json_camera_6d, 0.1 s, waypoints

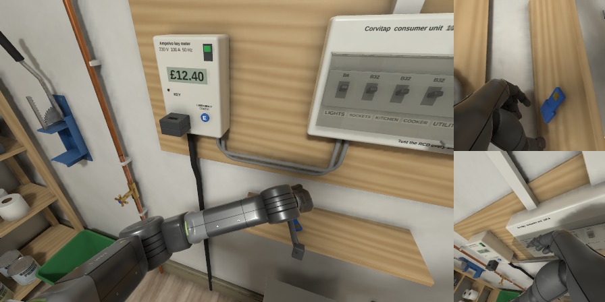R 291 -127 136, -87 17 45, 35 -41 84, 96, tips 15 -12 123, 21 106 124, 4 106 125, -13 107 122, -28 104 102. L 189 177 625, -13 36 92, -96 18 -21, 37, tips 15 -11 124, 15 -82 125, 6 -44 75, -10 -40 66, -22 -39 60. Camera 532, -1 -85 -53
{"right": {"position": [0.291, -0.127, 0.136], "rotation": [-0.333, -0.894, -0.299, 0.353, -0.413, 0.840], "gripper": 0.096, "thumb": [0.015, -0.012, 0.123], "index": [0.021, 0.106, 0.124], "middle": [0.004, 0.106, 0.125], "ring": [-0.013, 0.107, 0.122], "little": [-0.028, 0.104, 0.102]}, "left": {"position": [0.189, 0.177, 0.625], "rotation": [0.238, 0.917, -0.321, -0.962, 0.178, -0.207], "gripper": 0.037, "thumb": [0.015, -0.011, 0.124], "index": [0.015, -0.082, 0.125], "middle": [0.006, -0.044, 0.075], "ring": [-0.010, -0.040, 0.066], "little": [-0.022, -0.039, 0.060]}}

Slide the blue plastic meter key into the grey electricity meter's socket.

{"right": {"position": [0.289, -0.127, 0.136], "rotation": [-0.335, -0.893, -0.300, 0.353, -0.414, 0.839], "gripper": 0.096, "thumb": [0.015, -0.012, 0.123], "index": [0.021, 0.106, 0.124], "middle": [0.004, 0.106, 0.125], "ring": [-0.013, 0.107, 0.122], "little": [-0.028, 0.104, 0.102]}, "left": {"position": [0.206, 0.182, 0.631], "rotation": [0.196, 0.937, -0.289, -0.970, 0.141, -0.199], "gripper": 0.037, "thumb": [0.015, -0.011, 0.124], "index": [0.016, -0.082, 0.125], "middle": [0.006, -0.044, 0.074], "ring": [-0.010, -0.040, 0.066], "little": [-0.021, -0.039, 0.060]}}
